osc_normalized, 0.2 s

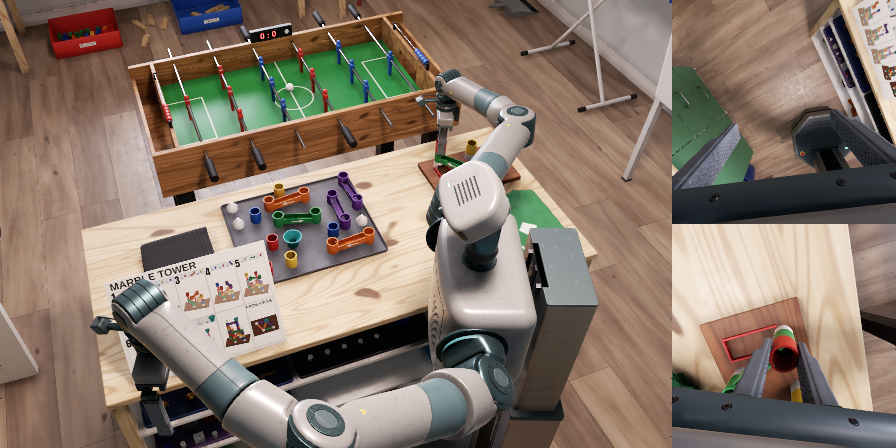R 16 -909 106, 1 0 -100, -5 -100 0, 34. L 628 272 500, 0 0 -100, 0 -100 0, 128. Base. Camera 295 916 1610, 3 -70 -72, -100 -3 -2

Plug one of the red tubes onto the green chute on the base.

[0.003, -0.003, 0.004, 0.000, 0.000, 0.000, 0.15, 0.000, 0.000, 0.000, 0.000, 0.000, 0.000, -1.00, 0.000, 0.000, 0.000]
